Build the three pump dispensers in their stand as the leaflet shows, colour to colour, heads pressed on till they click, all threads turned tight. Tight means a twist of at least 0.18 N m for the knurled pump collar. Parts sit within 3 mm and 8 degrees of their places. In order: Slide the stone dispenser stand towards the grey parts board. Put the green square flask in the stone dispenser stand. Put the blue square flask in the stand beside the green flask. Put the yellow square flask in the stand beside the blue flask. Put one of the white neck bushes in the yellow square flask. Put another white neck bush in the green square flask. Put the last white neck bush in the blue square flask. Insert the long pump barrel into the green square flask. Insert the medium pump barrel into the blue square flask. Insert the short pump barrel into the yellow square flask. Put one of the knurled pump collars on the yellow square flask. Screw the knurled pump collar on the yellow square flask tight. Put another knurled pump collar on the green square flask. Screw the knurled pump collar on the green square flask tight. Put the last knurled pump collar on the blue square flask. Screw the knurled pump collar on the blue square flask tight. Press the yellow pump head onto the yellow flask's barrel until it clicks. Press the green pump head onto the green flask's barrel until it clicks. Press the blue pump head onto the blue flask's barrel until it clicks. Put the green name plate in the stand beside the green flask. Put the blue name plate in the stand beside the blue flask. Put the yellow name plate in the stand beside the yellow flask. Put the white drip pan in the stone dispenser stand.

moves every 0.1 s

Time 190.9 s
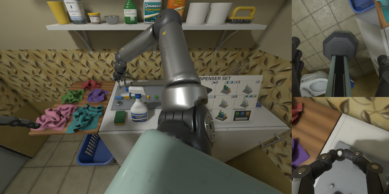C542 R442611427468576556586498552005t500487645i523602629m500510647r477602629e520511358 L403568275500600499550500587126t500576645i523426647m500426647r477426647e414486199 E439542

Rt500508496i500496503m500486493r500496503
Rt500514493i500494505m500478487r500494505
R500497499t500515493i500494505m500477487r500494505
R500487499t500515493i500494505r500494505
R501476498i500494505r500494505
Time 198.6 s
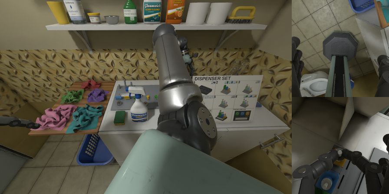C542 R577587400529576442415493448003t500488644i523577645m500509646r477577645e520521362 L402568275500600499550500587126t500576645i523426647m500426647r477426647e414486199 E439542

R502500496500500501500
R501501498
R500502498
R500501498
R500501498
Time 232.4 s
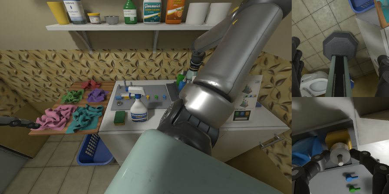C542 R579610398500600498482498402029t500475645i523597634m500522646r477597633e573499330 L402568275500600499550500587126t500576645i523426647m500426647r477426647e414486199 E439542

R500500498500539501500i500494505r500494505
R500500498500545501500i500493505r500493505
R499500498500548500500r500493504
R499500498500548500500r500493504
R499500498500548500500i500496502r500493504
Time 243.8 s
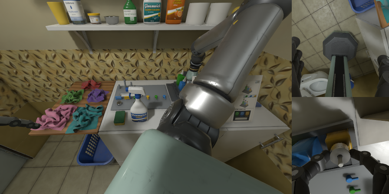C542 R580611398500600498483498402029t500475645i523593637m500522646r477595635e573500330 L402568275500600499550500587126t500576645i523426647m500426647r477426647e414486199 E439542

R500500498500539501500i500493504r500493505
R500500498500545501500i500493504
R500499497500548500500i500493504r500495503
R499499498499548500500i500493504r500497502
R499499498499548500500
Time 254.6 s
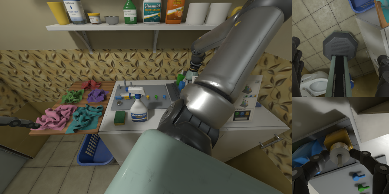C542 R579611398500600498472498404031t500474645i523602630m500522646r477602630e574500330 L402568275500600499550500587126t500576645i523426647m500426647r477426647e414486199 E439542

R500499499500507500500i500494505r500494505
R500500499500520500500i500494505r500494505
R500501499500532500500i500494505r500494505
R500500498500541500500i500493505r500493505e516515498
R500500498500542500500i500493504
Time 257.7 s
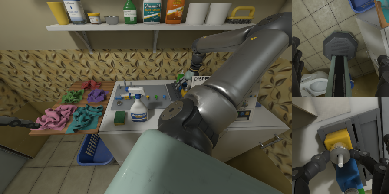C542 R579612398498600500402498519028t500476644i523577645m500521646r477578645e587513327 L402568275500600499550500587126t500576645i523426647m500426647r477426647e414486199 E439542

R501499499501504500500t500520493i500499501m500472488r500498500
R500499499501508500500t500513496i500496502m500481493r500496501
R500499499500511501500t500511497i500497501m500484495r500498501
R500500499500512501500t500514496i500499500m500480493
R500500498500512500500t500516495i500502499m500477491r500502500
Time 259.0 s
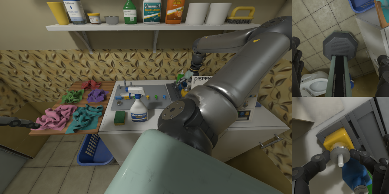C542 R579612398498600501409498540029t500475644i523577645m500522646r477577645e588515326 L402568275500600499550500587126t500576645i523426647m500426647r477426647e413486199 E439542

hold
R500499499t500500499
Rt500499500m500501500
Rt500495500i500501499m500505500r500501499
Rt500492500i500512494m500509500r500512494
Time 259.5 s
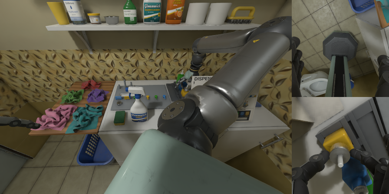C542 R579612398498600501409498541034t500472644i523577645m500524646r477577645e588515326 L402568275500600499550500587126t500576645i523426647m500426647r477426647e414486199 E439542

Rt500492500i500517491m500507500r500517491
Rt500496500i500515491r500515491
Rt500499500i500513491r500513491
Ri500510492r500510492
R501493498
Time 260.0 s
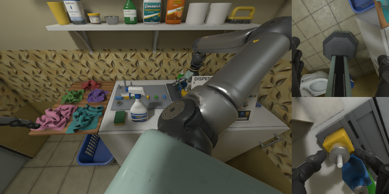C542 R579612398498600501409498541047t500466644i523598633m500531646r477599633e588515326 L402568275500600499550500587126t500576645i523426647m500426647r477426647e414486199 E439542

R501481498i500504497
R499473502501500499500i500502498r500502498
R497472509503499498500
R491477520505496496500
R483484534508494493500i500504497
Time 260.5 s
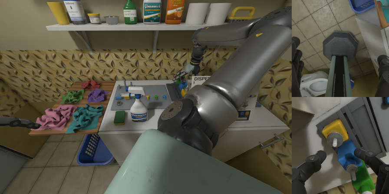C542 R577600403501600505408499539047t500466644i523599632m500531646r477602629e585510327 L402568275500600499550500587126t500576645i523426647m500426647r477426647e413486200 E439542

R472489530508493492500i500504496
R460490509503493494500
R454488488499494497500i500504497
R453487476497495499500e485484501
R454487473495495500500i500503497e483482501
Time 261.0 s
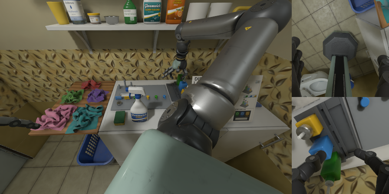C542 R556594406509599510404506527047t500466644i523602630m500531646r477602629e577505331 L402568275500600499550501587126t500576645i523426647m500426647r477426647e414486199 E439542

R454489472494496501500e483486503
R454490473494496501500e480484502
R454489473494496501500e479485503
R453491473494496501500e481492508
R453494473492495501500e480497513
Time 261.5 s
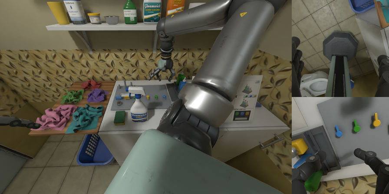C542 R530589392509600500402508519047t500466644i523603629m500531646r477602629e567497333 L402568275500600499550501587126t500576645i523426647m500426647r477426647e414486199 E439542

R453501477490495502500e473496515
R452510481489495503500e467497519
R453519485487495504500e466507526
R456526489485495505500e467518531
R458531492484495505500e464524533
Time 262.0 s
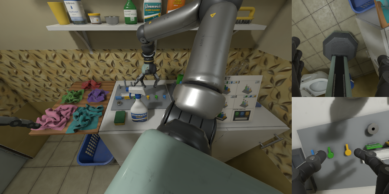C542 R504596382505597478400507507047t500466644i523603629m500531646r477602629e551499345 L402568275500600499550500587126t500576645i523426647m500426647r477426647e414486199 E439542

R459534494484495506500e460526532
R460535494484495506500
R461536494485496506500
R471534495489497504500
R485529497494498503500
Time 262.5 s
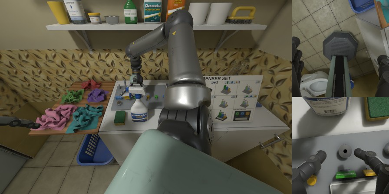C542 R483616378501588452400500498047t500466644i523603629m500531646r477602629e529513359 L403568275500600499550500587126t500576645i523426647m500426647r477426647e414486199 E439542

R495520499
R500508499
hold
hold
hold
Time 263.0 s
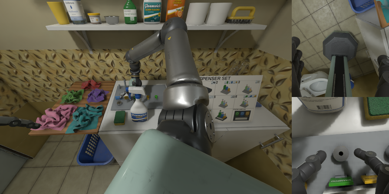C542 R482621378499587450400498497047t500466644i523603629m500531646r477602629e527517361 L403568275500600499550500587126t500576645i523426647m500426647r477426647e414486199 E439542

R500506500
R499512500500500500500
R500515499
R500514499
R500513499
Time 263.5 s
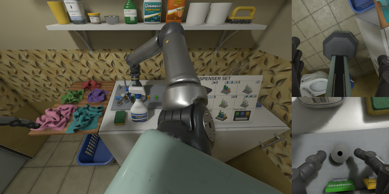C542 R481627379500587450400498497047t500466644i523603629m500531646r477602629e526520362 L403568275500600499550501587126t500576645i523426647m500426647r477426647e414486199 E439542

R500511498
hold
R501501499
R501499499
hold
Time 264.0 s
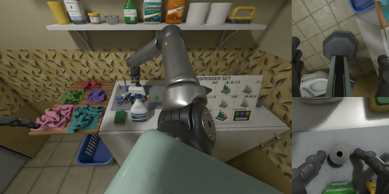C542 R481631379499587450400498497047t500466644i523603629m500531646r477602629e526522363 L403568275500600499550500587126t500576645i523426647m500426647r477426647e414486199 E439542

Rt500501500m500499500
Rt500504500m500496500
hold
Rt500504500m500495500
Rt500504500m500496500
Rt500504500m500496500
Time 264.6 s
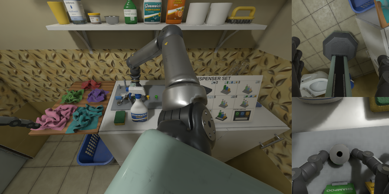C542 R481631379499587450400498497038t500471644i523603629m500526646r477602629e526522363 L403568275500600499550500587126t500576645i523426647m500426647r477426647e414486199 E439542

Rt500504500m500496500
Rt500504500m500496500
Rt500504500m500496500
Rt500502500i500499501m500496499
Rt500507498i500495504m500487496r500496503
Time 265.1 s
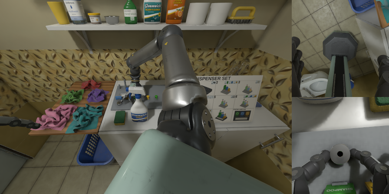C542 R481631379499587450400498497031t500474645i523603629m500523647r477602629e526522363 L403568275500600499550500587126t500576645i523426647m500426647r477426647e414486199 E439542

Rt500513496i500494505m500478492r500494505
R500497499t500515495i500494505m500477491r500494505
R501487499t500517495i500494505m500477491r500494505
R501476499500499500500i500494505r500494505
R503471500502494502500i500493505r500493504
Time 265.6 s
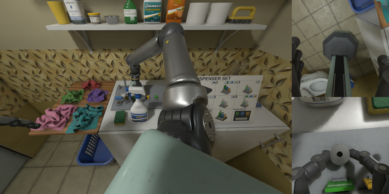C542 R481626379500587450400498497028t500475644i523594636m500521646r477594636e526519362 L403568275500600499550501587126t500576645i523426647m500426647r477426647e414486199 E439542

R506469501504488504500t500516495i500493504r500493504
R508470501505485504500i500493504r500493504
R508471501506483505500i500493504r500493504
R508472502506483505500i500493504
R508472502505483505500i500494503r500494503
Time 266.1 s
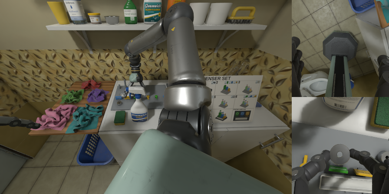C542 R485610381504591459405490469028t500475644i523584643m500521646r477584642e529506355 L403568275500600499550500587126t500576645i523426647m500426647r477426647e414486199 E439542

R508471502505483505500i500496502r500495503
R508471502506483505500
R508471501506483505500i500497501r500497502e506482485
R508472501506483505500e510488489
R509473502505483505500e513492492
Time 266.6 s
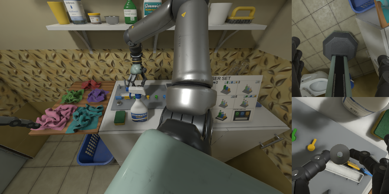C542 R489595383505596471422486439028t500475644i523578645m500521646r477578645e533495347 L403568275500600499550500587126t500576645i523426647m500426647r477426647e414486199 E439542

R510474504505483505500e513494493
R513478504505483504500e510492491
R515482505506483503500e509493491
R518486506506482502500e510496494
R521491508505482501500
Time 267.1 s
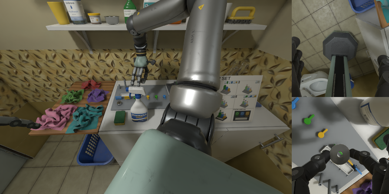C542 R497585387506598483447488416028t500475644i523577645m500521646r477578645e542492342 L402568275500600499550500587126t500576645i523426647m500426647r477426647e414486199 E439542

R524496510505482500500
R525498511505482500500e510499495
R525498510505482500500e514503498
R526499510505482500500e514501496
R526499510505482499500e512498493
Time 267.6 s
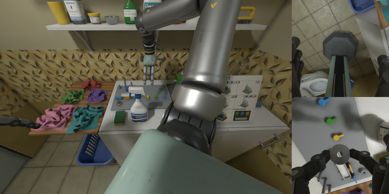C542 R509584392509599493476495403028t500475644i523577645m500521646r477578645e549491338 L402568275500600499550500587126t500576645i523426647m500426647r477426647e414486199 E439542

R526499511506482499500e515502495
R526499511506482500500e520506496
R526499510505482500500e518504494
R526499510505483499500e513500493
R526498511505483498500e514503495
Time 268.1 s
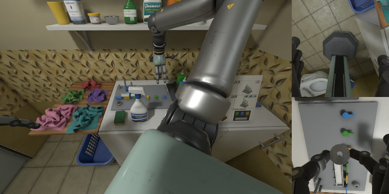C542 R524584400509599506513505401028t500475644i523577645m500521646r477578645e559492334 L402568275500600499550500587126t500576645i523426647m500426647r477426647e414486199 E439542

R526499511505482497500e516507497
R526499511505482496500e513505495
R526499511505482495500e511503495
R525499510505483495500e513506497
R525499510504483495500e513506496
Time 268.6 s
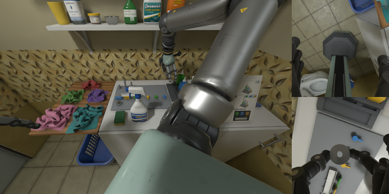C542 R537584407512598517543511410028t500475644i523577645m500521646r477578645e567495331 L402568275500600499550500587126t500576645i523426647m500426647r477426647e414486199 E439542

R526499510504483494500e510503494
R526498511505483494500e514507495
R526498511505483494500e516509494
R525499510505483495500
R526499510505483495500
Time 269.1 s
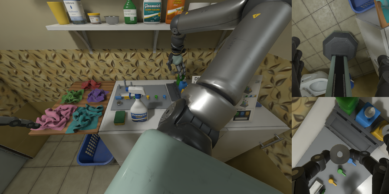C542 R552584414514594530573511433028t500475644i523577645m500521646r477578645e575498326 L402568275500600499550500587126t500576645i523426647m500426647r477426647e414486199 E439542

R526499511505483494500e515508493
R526499511504483494500e516511495
R526500510504483493500e512507494
R526499510505484492500
R525499510505484492500
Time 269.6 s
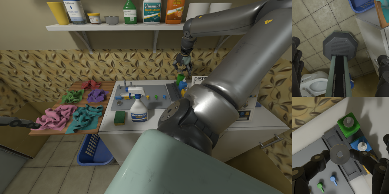C542 R567584421513590542592505461028t500475644i523577645m500521646r477578645e582501322 L402568275500600499550500587126t500576645i523426647m500426647r477426647e413486199 E439542

R524499511504485492500
R519504513503490494500
R512509514502494497500
R505508509
R502502502
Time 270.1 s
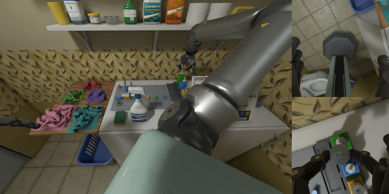C542 R575587428513587548597498477028t500475644i523577645m500521646r477578645e583503323 L402568275500600499550500587126t500576645i523426647m500426647r477426647e414486199 E439542

hold
hold
hold
hold
R501500502
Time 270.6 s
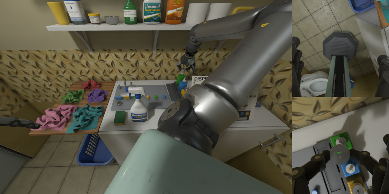C542 R575587428513587548597498477028t500475644i523577645m500521646r477578645e583503323 L402568275500600499550500587126t500576645i523426647m500426647r477426647e414486199 E439542

R502500503
R502500503
R503499503
R503500504
R502500504
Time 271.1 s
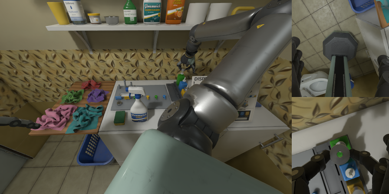C542 R576588431513587548597498477028t500475644i523577645m500521646r477578645e582504325 L402568275500600499550500587126t500576645i523426647m500426647r477426647e414486199 E439542

R502500504
R502500503
R502500503
R502500503
R501502501
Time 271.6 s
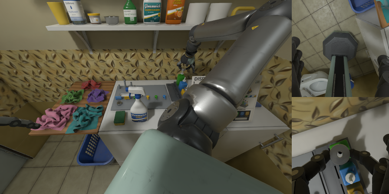C542 R577588433513587548597498477028t500475644i523577645m500521646r477578645e581505327 L402568275500600499550500587126t500576645i523426647m500426647r477426647e414486199 E439542

R501504499
R500504498
R500505498
R500505499
R500504499
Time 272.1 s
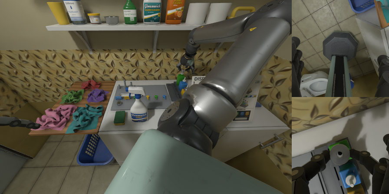C542 R577591434513587548597498477028t500475644i523577645m500521646r477578645e582506328 L402568275500600499550500587126t500576645i523426647m500426647r477426647e414486199 E439542

R501503499
R501502498
R501501498
R500501499
R500501499
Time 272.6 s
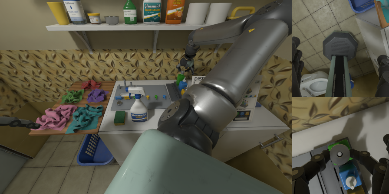C542 R577593434513587548597498477028t500475644i523577645m500521646r477578645e582507328 L402568275500600499550500587126t500576645i523426647m500426647r477426647e414486199 E439542

R501501499
R501502499
R500503499
R500503499
R500502498
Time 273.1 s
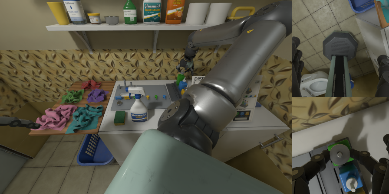C542 R577595434513587548597498477028t500475644i523577645m500521646r477578645e582508329 L402568275500600499550500587126t500576645i523426647m500426647r477426647e414486199 E439542

R501502498
hold
R500501499
R500501499
R500502498
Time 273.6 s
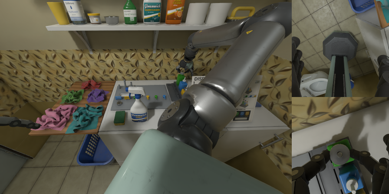C542 R577597434513587548597498477028t500475644i523577645m500521646r477578645e582508329 L402568275500600499550500587126t500576645i523426647m500426647r477426647e414486199 E439542

R500502498
R501498499
R501498499
hold
hold
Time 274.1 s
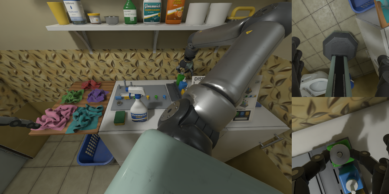C542 R578597434513587548597498477028t500475644i523577645m500521646r477578645e582508329 L402568275500600499550501587126t500576645i523426647m500426647r477426647e414486199 E439542

R500499498
hold
R500499498500501500500t500515495m500479493
R500500499500508500500t500513495m500482494
R500502499500517500500t500512496m500484495
